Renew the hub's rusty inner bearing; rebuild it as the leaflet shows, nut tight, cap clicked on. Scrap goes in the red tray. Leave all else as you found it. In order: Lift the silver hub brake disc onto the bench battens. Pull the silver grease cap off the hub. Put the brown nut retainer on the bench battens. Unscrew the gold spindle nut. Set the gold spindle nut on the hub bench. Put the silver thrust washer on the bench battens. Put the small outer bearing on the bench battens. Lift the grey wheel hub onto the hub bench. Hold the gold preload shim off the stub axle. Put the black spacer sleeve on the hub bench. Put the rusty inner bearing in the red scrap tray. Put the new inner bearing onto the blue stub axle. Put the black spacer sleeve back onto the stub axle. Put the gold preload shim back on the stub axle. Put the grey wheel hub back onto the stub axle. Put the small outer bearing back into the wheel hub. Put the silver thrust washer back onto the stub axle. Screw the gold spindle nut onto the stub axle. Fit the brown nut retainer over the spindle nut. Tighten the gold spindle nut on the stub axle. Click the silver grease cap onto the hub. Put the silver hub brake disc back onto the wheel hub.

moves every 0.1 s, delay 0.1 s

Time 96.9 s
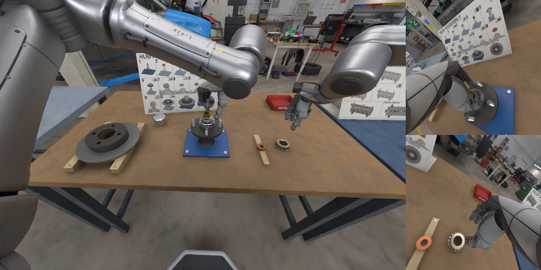C542 R581573349500600500529500596042t514522634i526580635m507580635r489543571e638504267 L509566351500600500562500422017t515472634i516425636m507453580r489456571e438496320

L474499485t500502500
L474500497i500508499
L491499508i501505499
L509500514499502500500i500501499e509503503
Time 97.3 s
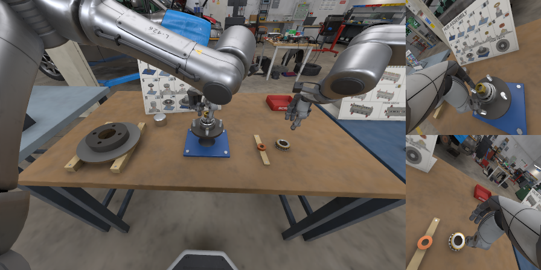C542 R581573349500600500529500596042t514522634i526580635m507580635r489543571e638504267 L500565347500600500562500422019t515474634i516424636m507453580r489456571e431494318

L513499510500516500500
L505498504500531500500i500499500
L498498499500540499500
L497498498501541499500
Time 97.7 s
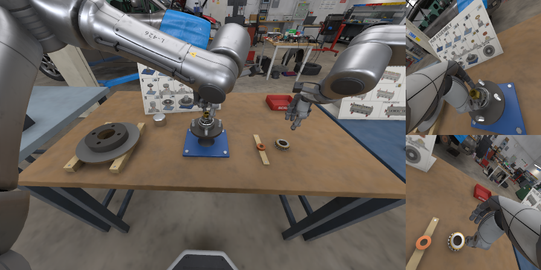C542 R581573349500600500529500596042t514522634i526580635m507580635r489543571e637504267 L504565351499600499537500407019t515474634i517425635m507453580r489456571e427496319

L498498499501541499500e459516497
L500498499500541499500
L499498499500542499500
L498498499500539499500
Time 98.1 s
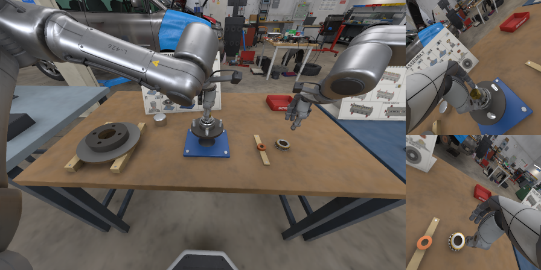C542 R581573349500600500529500596042t514522634i526580635m507580635r489543571e638504267 L504565351499600500478499402019t515474634i517425635m507453580r489456571e412502318

L498498499500525499500
hold
hold
hold
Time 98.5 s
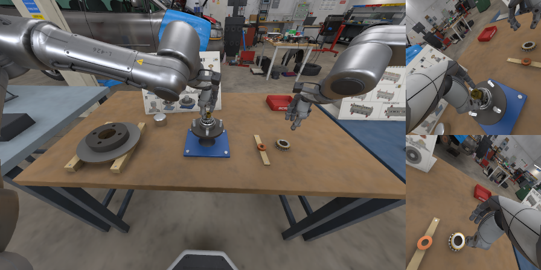C542 R581573349500600500529500596042t514522634i526580635m507580635r489543571e638504267 L504565351499600500451500413019t515474634i517425635m507453580r489456571e403507316

L499499499500514499500t500499500e491504497
L498499499500525499500t501496500i500504500
L498499499500519499500
L499499499500508500500t501496500
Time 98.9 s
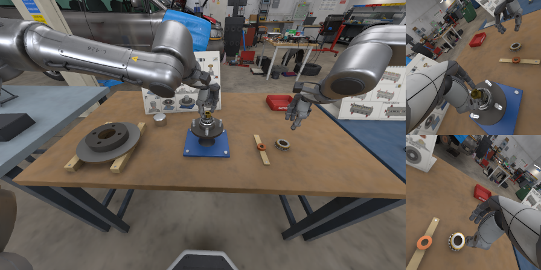C542 R581573349500600500529500596042t514522634i526580635m507580635r489543571e638504267 L504564351500600500436500423017t515473634i517425635m507453580r489456571e400508315

L500499499t500497500i499504500
Lt500500501
Lt500502500i500504500
Li501505500
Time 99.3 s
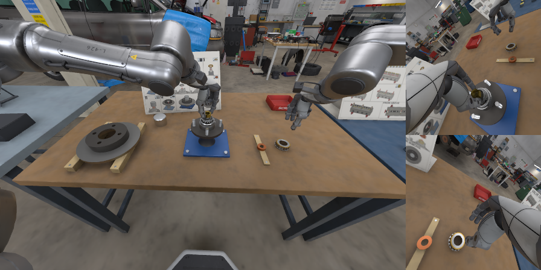C542 R581573349500600500529500596042t514522634i526580635m507580635r489543571e638504267 L504565351499600500431500428013t515470634i516430635m507453580r489456571e399509315

hold
Li500505500
Lt500495499i500504499
Lt501486497i501512496m500500498r500500497
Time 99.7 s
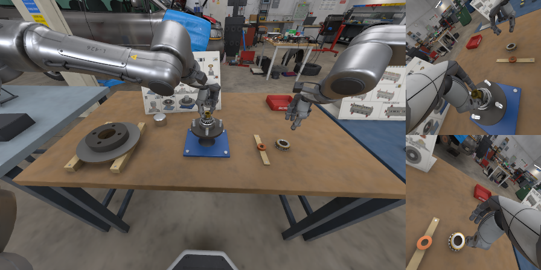C542 R581573349500600500529500596042t514522634i526580635m507580635r489543571e638504267 L504564351500600500431500428013t515472634i517434636m507453580r489456571e399509315

Lt502479494i503519492m500500496
Lt502479494i504520492r500500497
Lt502478494i504520492m500500497r500500497
Lt502479494m500500497r500500497
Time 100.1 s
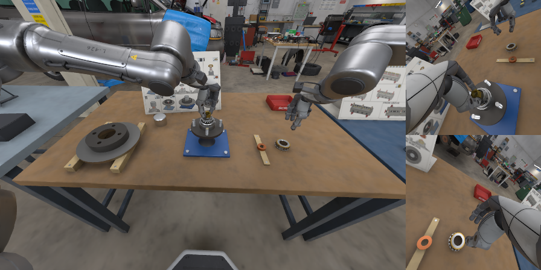C542 R581573349500600500529500596042t514522634i526580635m507580635r489543571e638504267 L504565351500600500431500428009t515470634i518435635m507453576r489456568e399509315

R499497499 L499499498500499499500t502479494m500500497r500500497
R498488499 L499499498500496499500t502479494m500500497r500500497
R496479499 L499498499500492500500t502479494m500500497r500499497
R493474499 L499498498500487500500t502479494m500500497r500499497
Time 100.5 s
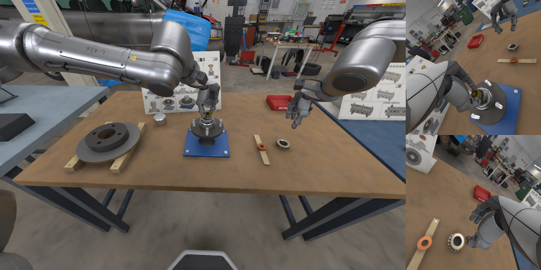C542 R581571349500600500529500596042t514522634i526580635m507580635r489543571e638504266 L504565351500600500433500426009t515469634i519435635m507453573r489456565e399509315

R490475499 L499498499500484500500t502479494m500500497r500499497
R485477499 L499498499500484500500t502480494m500499497r500499498
R480481499 L499498499500487501500t503480494
R476486500500500501500 L499499499501492501500t503479494r499498499
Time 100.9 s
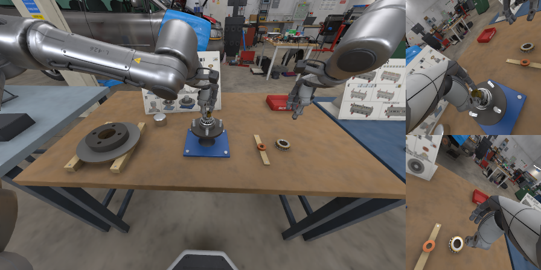C542 R576560349500600500529500596042t514522634i526580635m507580635r489543571e636501267 L504564351501600500451500413009t515469634i519435635m507452569r489455561e402507316

R474491500 L499499499t503479494
R473494500e484488516 L499499499500500500500t503479494
R472496500e482488518
R472498500e483490518
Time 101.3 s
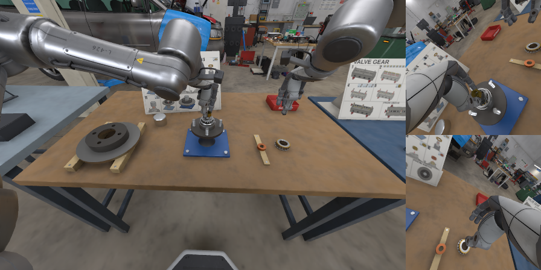C542 R566557349499600500529500596042t514522634i526580635m507580635r489543571e631496273 L504564351500600500455500411010t515469634i519435635m507452568r488453560e403506316

R473499500500500501500e483491518 L499498499
R473499500 L500494499
R472499500 L499488499
R472499499501499501500 L494482504e497491493
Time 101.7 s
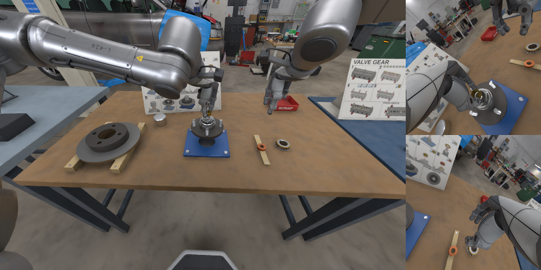C542 R555557349498600500529500596042t514522634i526580635m507580635r489543571e623492280 L504562351500600500455500411010t515469634i519435635m507452568r488453560e404506316

R472499499 L488478512
R473499500 L477484525
R473499500500500501500 L467495537
R472500500e478492515 L460505544
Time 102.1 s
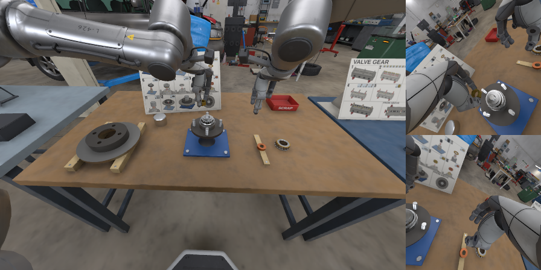C542 R545557350498600501528500596042t514522634i526580635m507580635r489543571e615489287 L499556357500600500455500411010t515469634i519435635m507452568r488453560e400503313

R472499500 L460511545
R472499500 L462520542
R473499500501500501500 L466530538e487523502
R474499500 L472540532e490525504
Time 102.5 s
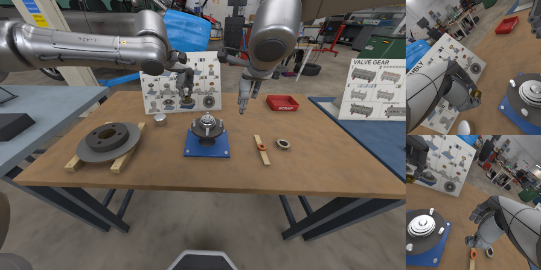C542 R532557350497600501528500596042t514522634i526580635m507580635r489543571e606486292 L482562377500600499455499411010t515469634i519435635m507452568r488453560e392511311

R474499499 L477548525e492528506
R473499499500500501500 L484554517e494532508
R473499499 L490555511e497533509
R474499500 L495547505t505479493e499529508
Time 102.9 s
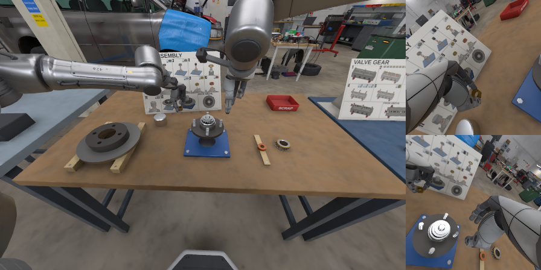C542 R520557350496600501528500596042t514522634i526580635m507580635r489543571e597484297 L473583387500600499455499411010t515469634i519435635m507452568r488453560e388521313

R474500500501500501500 L499537501e500523506
R474500499 L501525499
R475503499 L501517498t505479493
R481510500500500501500 Lt505479493
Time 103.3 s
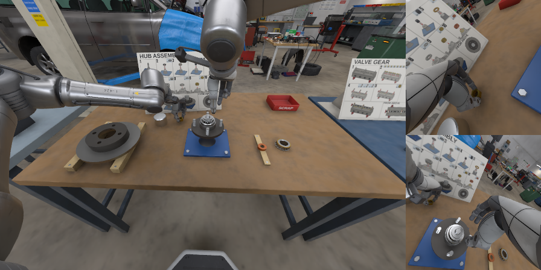C542 R509557350495600502529500596042t514522634i526580635m507580635r489543571e586483301 L472597388500600500455500411009t515469634i519435635m507452568r488453560e388530315

R487518500 L501502499t505479494i501520493
R495521499 Lt505479494i501519493
R499519499 Lt506479493
R501511499e498503504 Lt506479493
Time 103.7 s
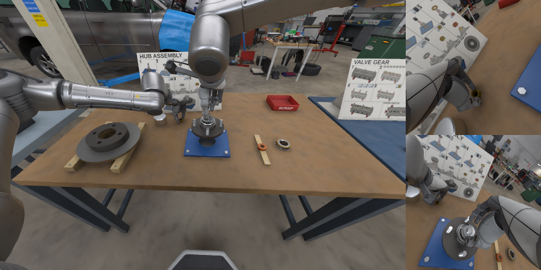C542 R504564351495600501529500596042t514522634i526580635m507580635r489543571e580485306 L472598388500600500455500411010t515469634i517435635m507452568r488453560e388532316

Lt506479493
Lt506479493
R501500499 Lt505479494
Lt505480494
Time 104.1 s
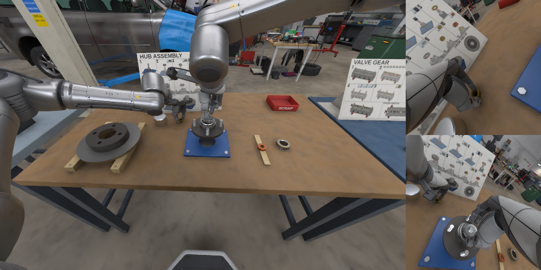C542 R504566351494600502529500596042t514522634i526580635m507580635r489543571e579485306 L472599388500600500455500411009t515469634i517434635m507452568r488453560e388532316

Lt505479494
R502499499 Lt505479493
Lt505479493
R502499499 Lt505479493
Lt505479493
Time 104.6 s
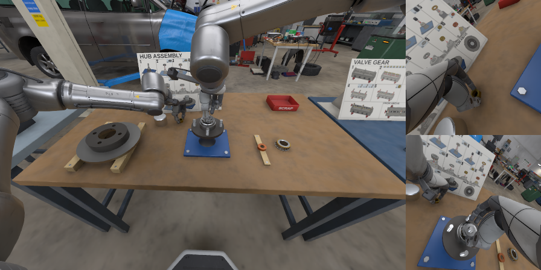C542 R505567351494600501529500596042t514522634i526580635m507580635r489543571e579486306 L472599388500600500455500411009t515469634i517434635m507452568r488453560e388532316

Lt505479494
Lt505479494
Rt501503500i500497500m500496500 Lt503489497i502510497
Rt501505500i500495500m500495500 Lt500500499i500500501
Ri500495500m500495500 Lt500501500i500499500
